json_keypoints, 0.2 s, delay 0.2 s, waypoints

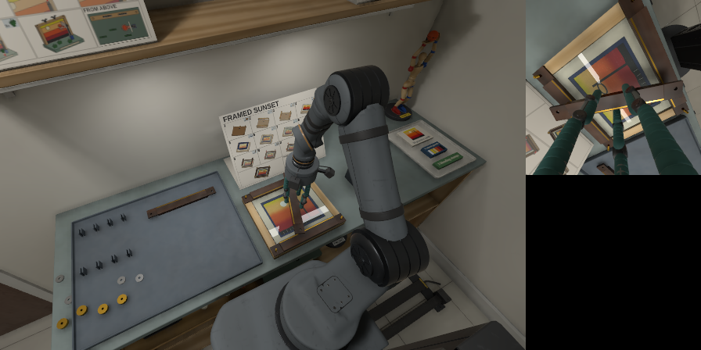R 417 -189 78, 0 1 -100, -98 -17 0, 48. Base. Head -26 50. Camera 9 136 826, 58 -28 -77, -43 -90 0
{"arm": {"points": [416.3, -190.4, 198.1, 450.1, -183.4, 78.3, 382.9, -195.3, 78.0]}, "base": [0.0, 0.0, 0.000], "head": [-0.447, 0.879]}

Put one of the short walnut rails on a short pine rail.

{"arm": {"points": [416.9, -282.0, 195.9, 443.1, -268.7, 75.9, 391.3, -296.0, 75.9]}, "head": [-0.433, 0.881]}
